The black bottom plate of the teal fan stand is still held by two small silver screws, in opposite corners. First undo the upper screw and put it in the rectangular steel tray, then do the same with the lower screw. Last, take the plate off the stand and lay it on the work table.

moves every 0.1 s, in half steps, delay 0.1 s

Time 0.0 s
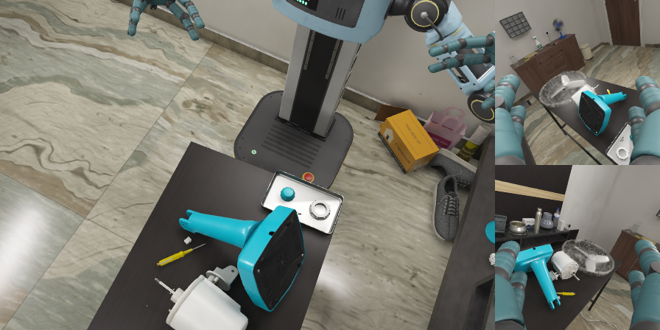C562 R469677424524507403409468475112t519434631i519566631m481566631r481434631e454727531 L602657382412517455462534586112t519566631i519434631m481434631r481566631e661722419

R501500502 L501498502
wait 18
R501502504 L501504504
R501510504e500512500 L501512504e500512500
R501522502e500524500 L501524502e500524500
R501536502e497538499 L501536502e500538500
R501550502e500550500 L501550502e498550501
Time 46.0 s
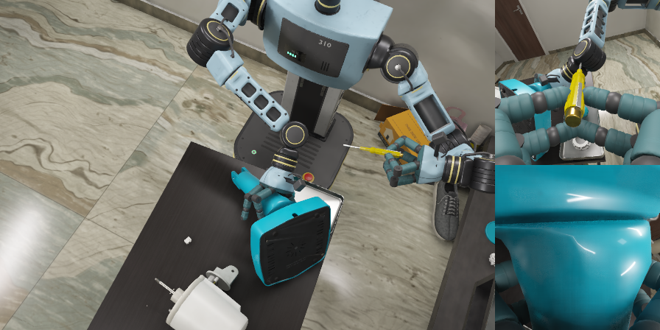C562 R525769357471551419419442493041t519473611i519530615m481549631r481486609e489719454 L586726379408525530537528589006t519510607i519488607m481495608r481505608e653768411

Rt500517488i500472481m500449483r500521479
R499496503i500478484m500471489r500519481
Rt500515490i500480486m500495500r500518482
Rm500507506
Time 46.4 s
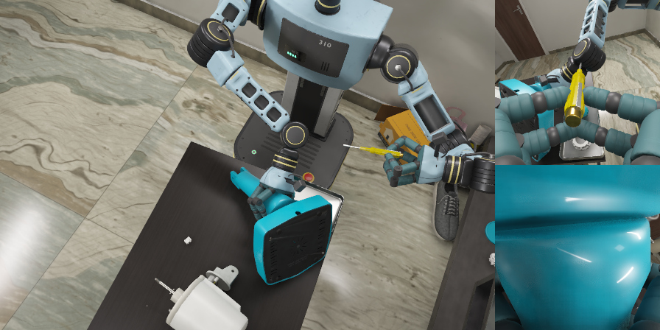C562 R525769357471552420419442492021t519479608i519516610m481506623r481489607e489719454 L586726379408525530537528589006t519510607i519488607m481495608r481505608e653768411

Rm500505505r500517481
Ri500483487m500497501
Rm500491497
hold
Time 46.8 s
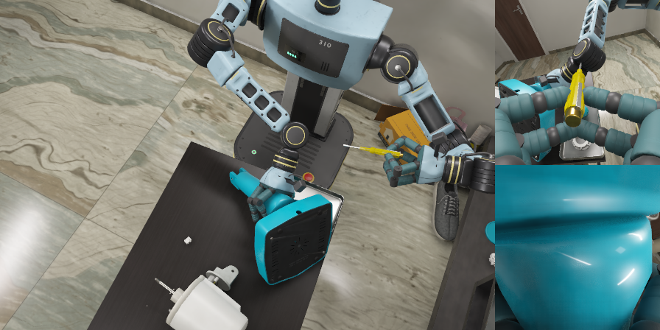C562 R525769357470551420419441492020t519480608i519516610m481515628r481490608e489719454 L586726379408525530537528589006t519510607i519488607m481495608r481505608e653768411

hold
Rm500494498r500517480
R499494503
Rm500496500
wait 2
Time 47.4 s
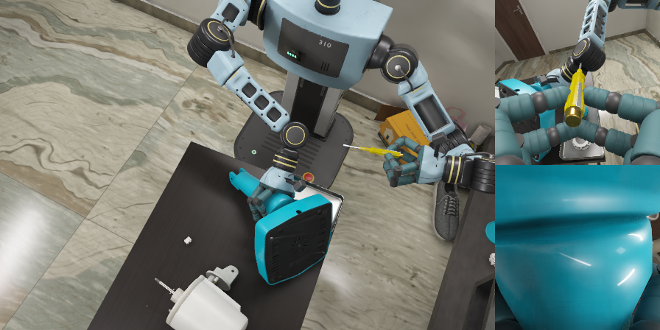C562 R525769357470551419419441492020t519480608i519516610m481512627r481490608e489719454 L586726379408525530537528589006t519510607i519488607m481495608r481505608e653768411

R501482504 L496492501499500498500
R499468504 L490486497499500496500
R498448507497498497500 L483476495498498494500
R493436515499496496500i500484488m500494498r500517479 L478468493497498492500
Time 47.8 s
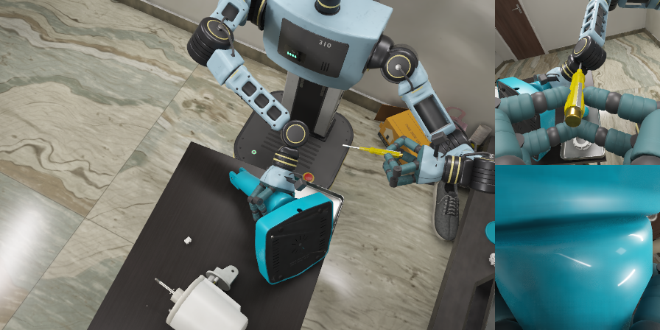C562 R525766357471551419419442493019t519480608i519516610m481513628r481490608e489719454 L586725378408526531537528589006t519510607i519488607m481495608r481505608e653767410

R479432537500484494500 L471460491496498489500
R465440562502472493500 L466452487495498487500
R451454583501462491500 L456440484493496486500
R445466596503458490500m500496500r500517478 L448432480492496484500
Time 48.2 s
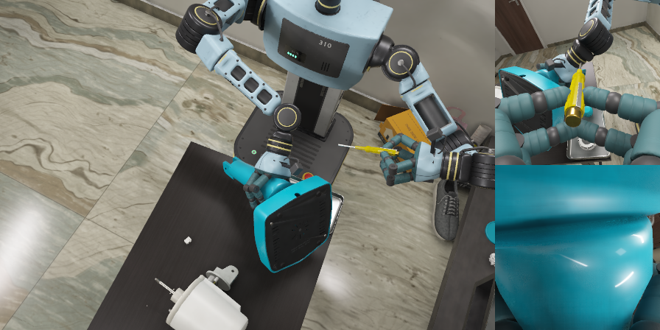C562 R522757362479552417419443485019t519480608i519516610m481512627r481490608e482713459 L581719376410532530539527588006t519510607i519488607m481495608r481505608e650761405

R445474601503456490500e379492614 L440432481491496482500
R446480603505454490500e389502623 L431440485491496482500
R445486601505454490500e401512627 L421458492493496486500
R446490603507454489500e413522631 L411478502494496489500
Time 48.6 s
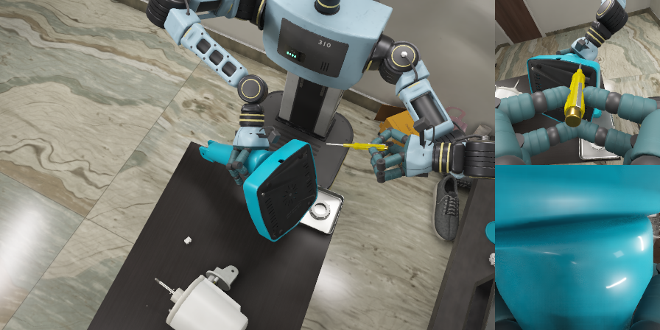C562 R514754377501554416423447464019t519480608i519516610m481513628r481490608e463711476 L572709372413542527540527588006t519510607i519488607m481495608r481505608e641749398

R445494601507454489500e426530631 L410502511
R445496601507454489500e438538629 L415520518
R446496598507454489500t500512490i500485489m500494499r500517477 L425528521
R448496593507456491500 L437530520
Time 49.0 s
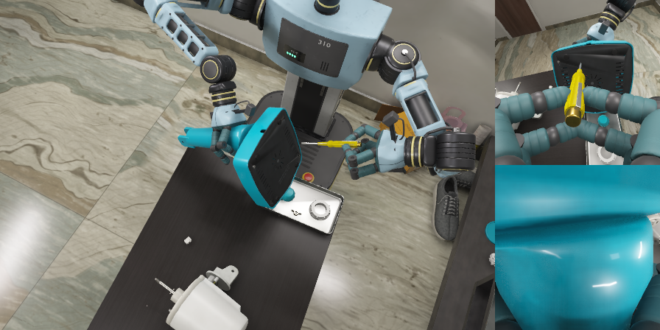C562 R505753393524557422433452444019t519480608i519516610m481514628r481490608e450715497 L558710373415546525540527588006t519510607i519488607m481495608r481505608e633746395

R455496582505460492500 L447528519500500500500
R463496569505466492500 L457522516
R476498547 L472514512
R489496527502488495500 L486508507
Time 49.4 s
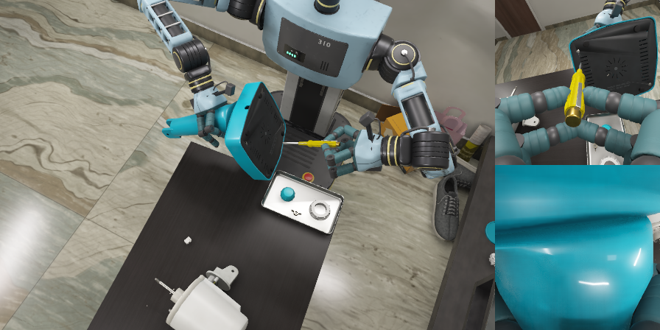C562 R498753406541559430444455430019t519480608i519516610m481514628r481490608e444723513 L549714376415546525540527588006t519510607i519488607m481495608r481505608e630749395

hold
L501500502
hold
Lt500488491i500520481
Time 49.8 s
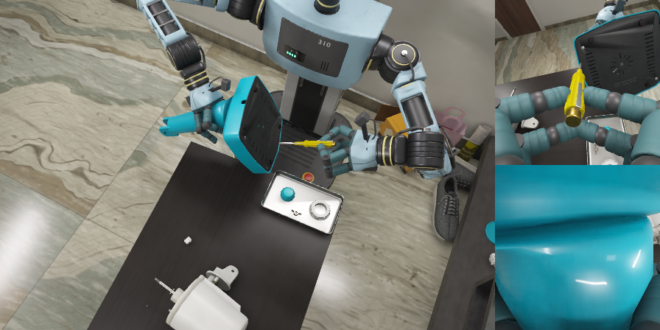C562 R497753408544559432446456428019t519480608i519516610m481514628r481490608e443726516 L548715376415546525540527588006t519510607i519488607m481495608r481505608e630750395

hold
hold
R503500501501500497500
Ri500485490r500517476 L503498503
hold
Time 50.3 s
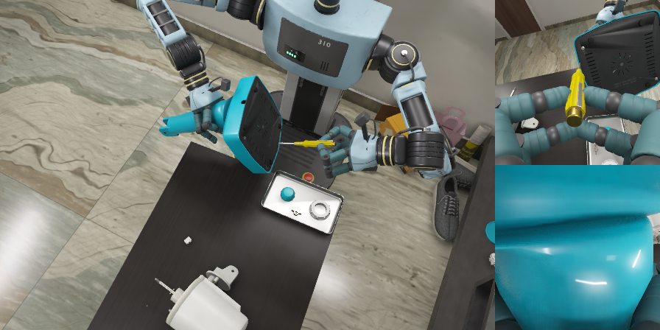C562 R497753408544559432446457428019t519480608i519516610m481514628r481490608e443726516 L548715376415546525540527588006t519510607i519488607m481495608r481505608e630750395

hold
hold
L492506518527476492500
L481512535555454482500
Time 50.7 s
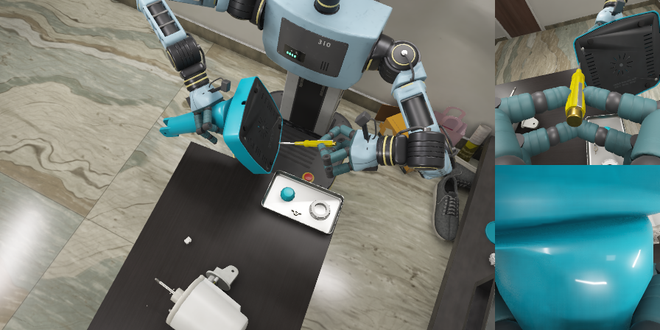C562 R498754408544559432446457427019t519480608i519515611m481514628r481490607e443726515 L548715376415546525540526588006t519510607i519488607m481495608r481505608e630750395

L471516544581440477500
L469516545593438475500
L468514541598440477500
Rm500494499r500517475 L467510539600440477500
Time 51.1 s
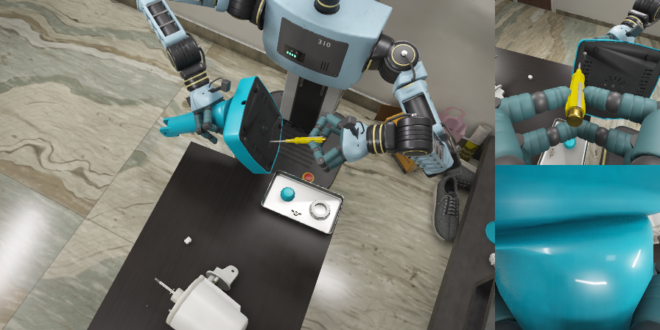C562 R498754408544559432446457427019t519480608i519515611m481514628r481490607e443726515 L544717382414548518511483598006t519510607i519488607m481495608r481505608e633750395

L467506537602440476500
L468502535602440476500
L469500532603440478500
L470496528603440478500
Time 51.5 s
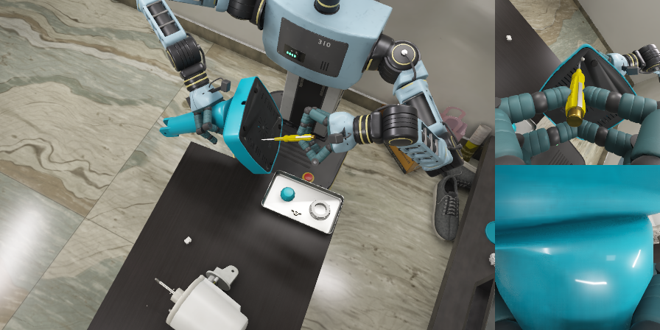C562 R498754408544559432446457427019t519480608i519515611m481514628r481490607e443726515 L538719388415549517477435572006t519510607i519488607m481495608r481505608e634749395

L473494525603440478500
L473492520602440476500
L478490514600440477500
L480488509596444478500
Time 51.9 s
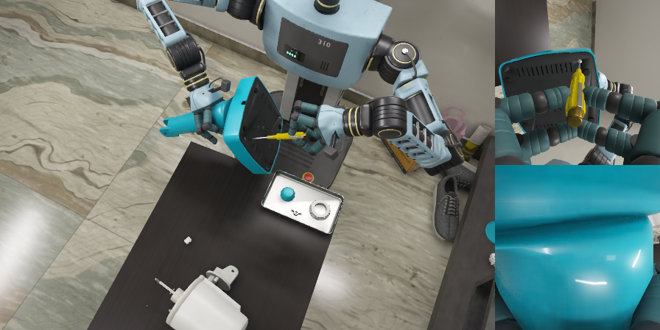C562 R498754408544559432446457427019t519480608i519515611m481514628r481490607e443726515 L534718391416551517452414516006t519510607i519488607m481495608r481505608e632745395

L488490507571458485500
hold
Ri500486491m500494499r500517474
hold
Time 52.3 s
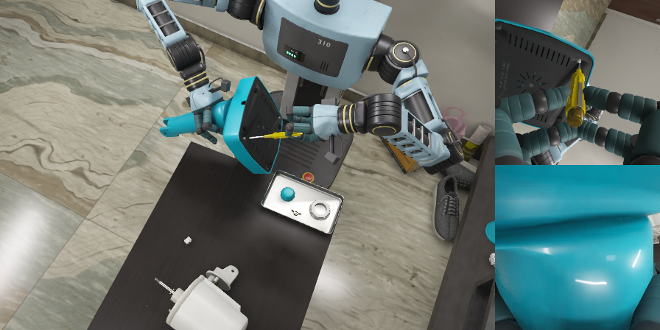C562 R497754408544559432446457427019t519480608i519515611m481514628r481490607e443726515 L531717392416551518446420474006t519510607i519488607m481495608r481505608e630743394

hold
hold
L494502502502498499500
L491504503504498499500
L489504504
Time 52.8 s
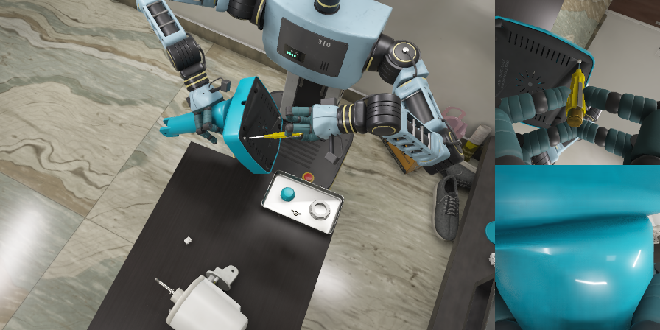C562 R498754408544559432446457427018t519480608i519515611m481514628r481490607e443726515 L531717392416551518446421472006t519510607i519488607m481495608r481505608e630742394

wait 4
L503500503
L501500504
L499502504
L495502504
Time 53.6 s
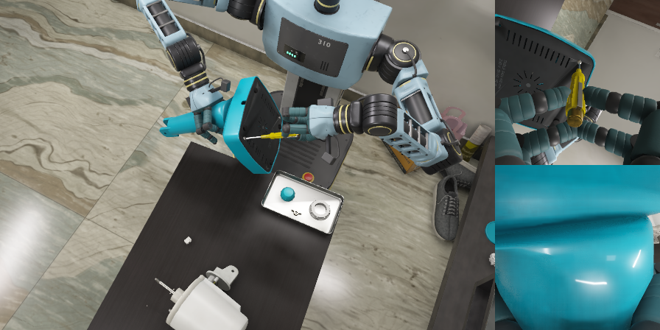C562 R498754408544559432446457427018t519480608i519515611m481514628r481490607e443726515 L530718392416551518445422471006t519510607i519488607m481495608r481505608e629743394

L495502504
hold
hold
hold
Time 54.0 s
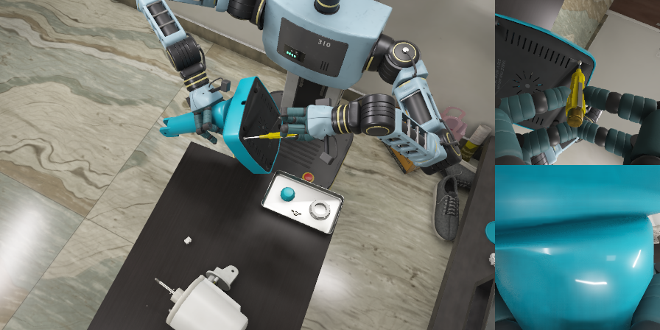C562 R497754408544559432446457427018t519480608i519515611m481514628r481490607e443726515 L529718393416551518445422471006t519510607i519488607m481495608r481505608e629743394

Rm500494499r500517473 L501500502
L499500503
hold
L499500503
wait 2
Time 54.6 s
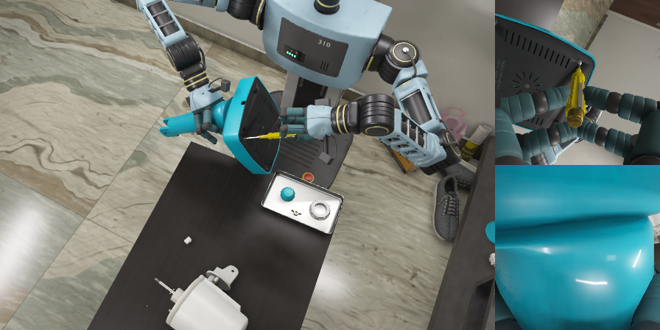C562 R497754408544559432446457428018t519480608i519515611m481514628r481490607e443726515 L528718393416551518445422471006t519510607i519488607m481495608r481505608e629743394

L499498503513492495500
L498496501525486493500
L496494501535480492500
L496494501535478492500
R503496503 L498496501528484494500
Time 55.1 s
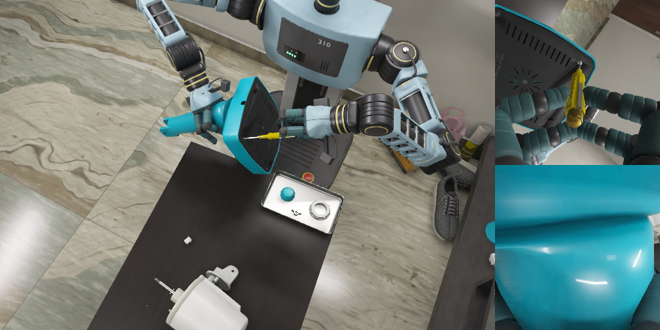C562 R497754408544559432446457428018t519480608i519515611m481514628r481490607e443726515 L528718392417552519445427460006t519510607i519488607m481495608r481505608e628742394

hold
hold
hold
hold
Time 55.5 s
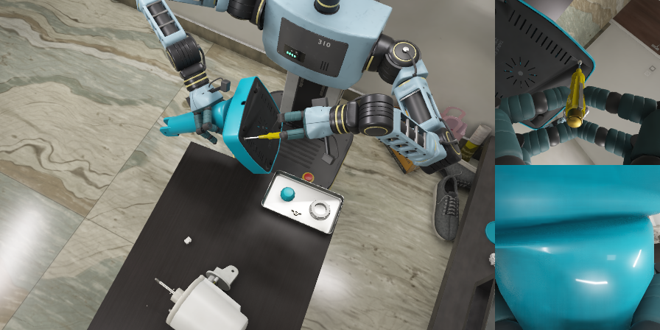C562 R498754408544559432446457427018t519480608i519515611m481514628r481490607e443726515 L528718392417552519447433448006t519510607i519488607m481495608r481505608e628741394

L499496503514492497500
L498496501525484493500
Ri500486491r500517472 L496494499535480492500
L496494499537478491500
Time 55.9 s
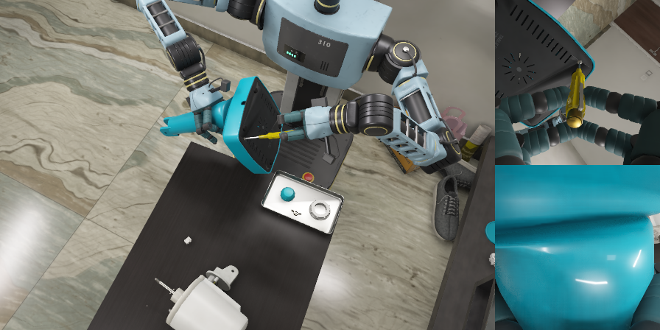C562 R498754408544559433446457427018t519480608i519515611m481514628r481490607e443726515 L528717392417552519448439440006t519510607i519488607m481495608r481505608e628741394

L497496499528484494500
L498498501
hold
hold
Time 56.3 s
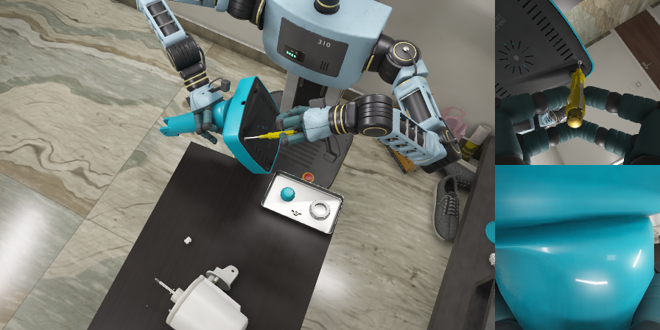C562 R498754408544559433446457427018t519480608i519515612m481514628r481491607e443726515 L527717391417552520452450428006t519510607i519488607m481495608r481505608e627740393

hold
L497496497535480492500
L495494491570460483500
L493492486598442477500
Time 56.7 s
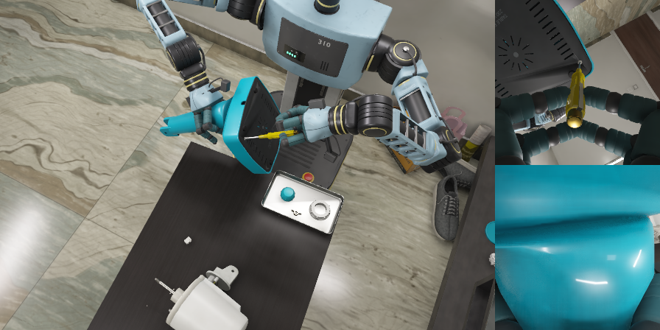C562 R498754408544559432446457427018t519480608i519515612m481514628r481491607e443726515 L527716391417552520454457422006t519510607i519488607m481495608r481505608e627740393

L492494484608436476500t500487489i500519482
L495498481612434475500
L498500482606436475500
L499502485579454482500
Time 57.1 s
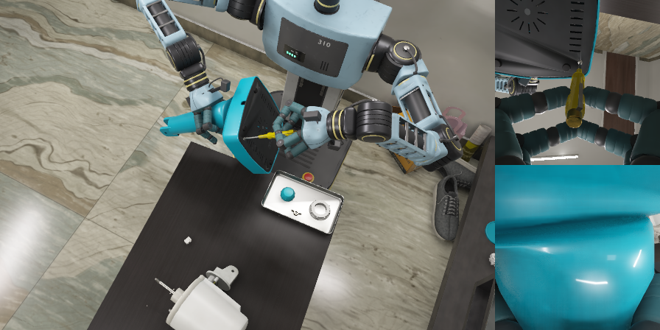C562 R498754408544559432446457427018t519480608i519515612m481514628r481491607e443726515 L526716388417551522483514402006t518510607i519488607m481495608r481505608e627737393

L500500494545472490500
L499500498
hold
hold
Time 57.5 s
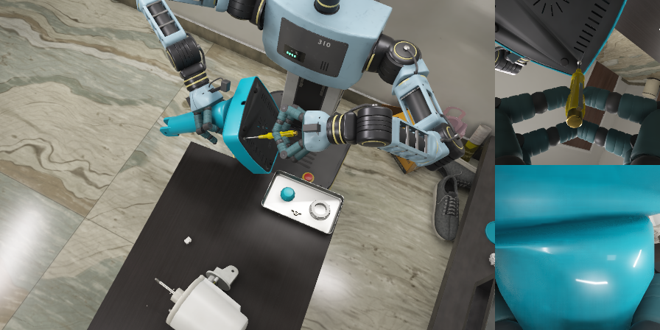C562 R498754408544559432446457427018t519480608i519515612m481514628r481491607e443726515 L525716386417551522500540409006t518510607i519488607m481495608r481505608e627736394

hold
L504496505490506502500
L506494506477516506500
Rm500495500r500517471 L509494512443534514500
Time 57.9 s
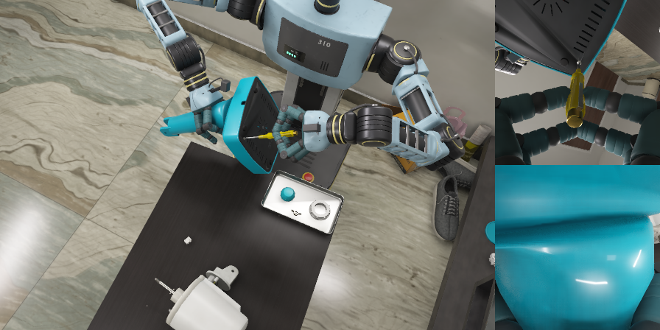C562 R498754408544559432446457427018t519480608i519515612m481514628r481491607e443726515 L526716387417551522499539408006t518510607i519488607m481495608r481505608e627736394

L509494518414552520500
L510498522390564525500
Rm500493498 L511502524380570528500
L511506524377572530500
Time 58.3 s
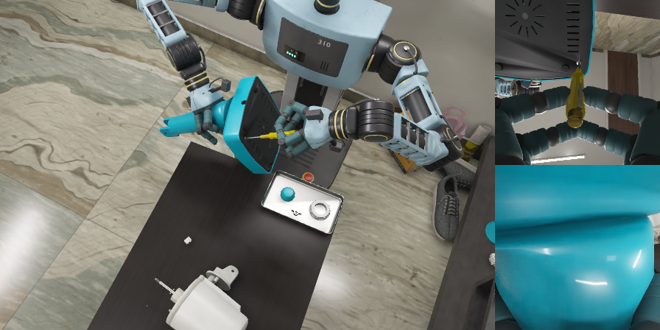C562 R498754408544559432446457427018t519480608i519514612m481516629r481491607e443726515 L527715389417552521471493404006t519510607i519488607m481495608r481505608e627737393

L512510521375574530500
L514514516374574528500
L516516514374574528500
L516518509374574528500
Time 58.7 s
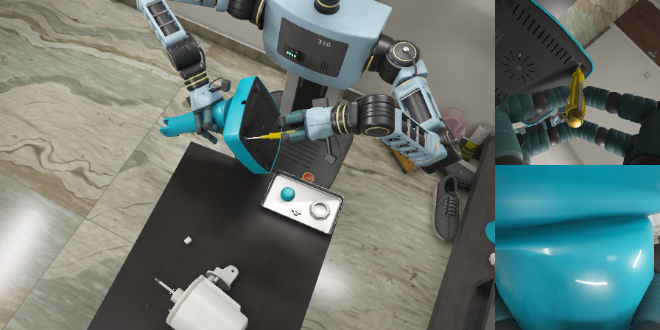C562 R498754408544559432446457427018t519480608i519514612m481514628r481491607e443726515 L528717392417552519447433448006t519510607i519488607m481495608r481505608e628741394

L515520505375574530500
L513520500375574530500
Rm500495499 L511518494375574530500
L509518490374574528500
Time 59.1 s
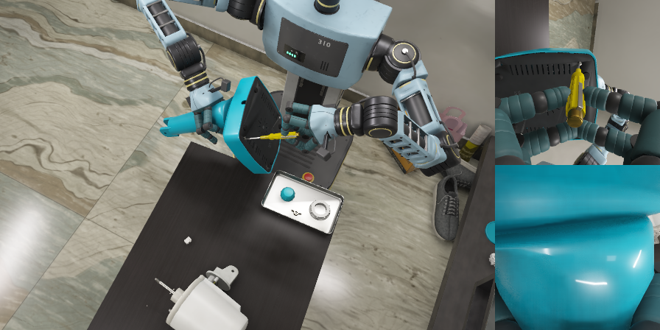C562 R498754408544559432446457427018t519480608i519514612m481514628r481491607e443726515 L530720392415550517454415525006t519510607i519488607m481495608r481505608e630746394

L507516485372574529500
L506514481372574529500
L504510482380572528500
L502504487412552521500
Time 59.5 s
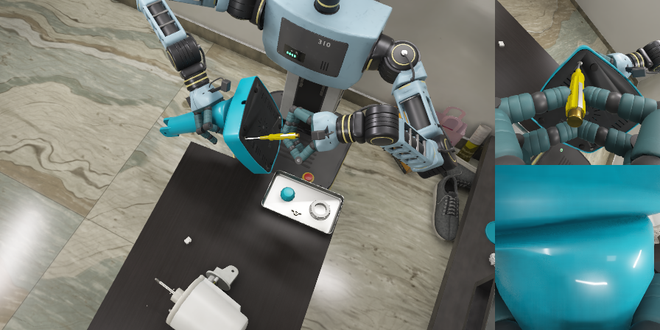C562 R498754408544559432446457427018t519480608i519514612m481515628r481491607e443726515 L531723389414548517489451586006t519510607i519488607m481495608r481505608e630750395

L500502494449530512500
hold
hold
hold
